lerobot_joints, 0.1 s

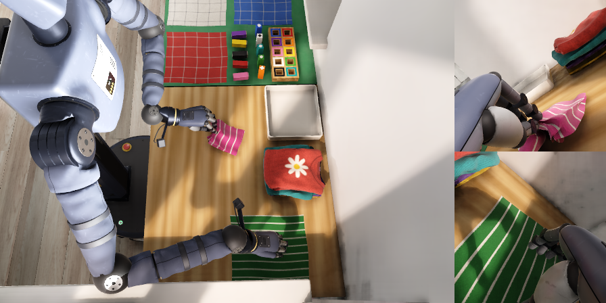R joints 13 51 -28 91 36 -48 25, 535 -378 815, -1 0 -100, 100 0 -1, 84, tips 15 -2 125, 21 96 126, 4 96 125, -13 97 122, -28 96 107. L joints 19 23 -92 106 -54 -87 97, 377 18 820, 57 0 -82, -82 0 -57, 0, tips 13 -44 123, 23 -54 127, 3 -44 123, -12 -47 122, -28 -49 109. Torso joints 775. Base. Camera 403 -534 1985, 2 37 -93, 100 -3 1
{"right_j1.pos": 13.2, "right_j2.pos": 50.5, "right_j3.pos": -28.1, "right_j4.pos": 90.9, "right_j5.pos": 36.1, "right_j6.pos": -47.6, "right_j7.pos": 25.2, "right_grip.pos": 87, "right_thumb_x.pos": 14.9, "right_thumb_y.pos": -2.4, "right_thumb_z.pos": 124.8, "right_index_x.pos": 21.1, "right_index_y.pos": 96.3, "right_index_z.pos": 125.7, "right_middle_x.pos": 4.0, "right_middle_y.pos": 96.0, "right_middle_z.pos": 125.2, "right_ring_x.pos": -12.8, "right_ring_y.pos": 96.9, "right_ring_z.pos": 121.9, "right_little_x.pos": -27.7, "right_little_y.pos": 95.9, "right_little_z.pos": 106.6, "left_j1.pos": 19.3, "left_j2.pos": 23.4, "left_j3.pos": -92.4, "left_j4.pos": 105.9, "left_j5.pos": -53.6, "left_j6.pos": -87.2, "left_j7.pos": 97.4, "left_grip.pos": 0, "left_thumb_x.pos": 12.8, "left_thumb_y.pos": -43.7, "left_thumb_z.pos": 123.3, "left_index_x.pos": 22.6, "left_index_y.pos": -53.7, "left_index_z.pos": 126.7, "left_middle_x.pos": 3.1, "left_middle_y.pos": -44.3, "left_middle_z.pos": 123.5, "left_ring_x.pos": -12.3, "left_ring_y.pos": -47.1, "left_ring_z.pos": 121.9, "left_little_x.pos": -28.0, "left_little_y.pos": -48.9, "left_little_z.pos": 109.0, "t1.pos": 774.6, "forward.pos": 0.0, "left.pos": 0.0, "turn_left.pos": 0.0}

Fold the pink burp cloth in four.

{"right_j1.pos": 13.2, "right_j2.pos": 50.6, "right_j3.pos": -28.1, "right_j4.pos": 91.0, "right_j5.pos": 36.1, "right_j6.pos": -47.6, "right_j7.pos": 25.2, "right_grip.pos": 87, "right_thumb_x.pos": 14.9, "right_thumb_y.pos": -1.6, "right_thumb_z.pos": 124.8, "right_index_x.pos": 21.0, "right_index_y.pos": 96.5, "right_index_z.pos": 125.7, "right_middle_x.pos": 4.0, "right_middle_y.pos": 96.0, "right_middle_z.pos": 125.5, "right_ring_x.pos": -12.8, "right_ring_y.pos": 97.1, "right_ring_z.pos": 121.9, "right_little_x.pos": -27.9, "right_little_y.pos": 97.3, "right_little_z.pos": 106.3, "left_j1.pos": 17.7, "left_j2.pos": 23.1, "left_j3.pos": -93.9, "left_j4.pos": 104.3, "left_j5.pos": -55.9, "left_j6.pos": -87.9, "left_j7.pos": 99.4, "left_grip.pos": 0, "left_thumb_x.pos": 18.9, "left_thumb_y.pos": -73.2, "left_thumb_z.pos": 107.7, "left_index_x.pos": 18.6, "left_index_y.pos": -29.7, "left_index_z.pos": 115.6, "left_middle_x.pos": 4.8, "left_middle_y.pos": -38.6, "left_middle_z.pos": 120.2, "left_ring_x.pos": -12.3, "left_ring_y.pos": -47.7, "left_ring_z.pos": 121.8, "left_little_x.pos": -28.0, "left_little_y.pos": -48.8, "left_little_z.pos": 109.0, "t1.pos": 774.2, "forward.pos": 0.1, "left.pos": 0.0, "turn_left.pos": 0.0}
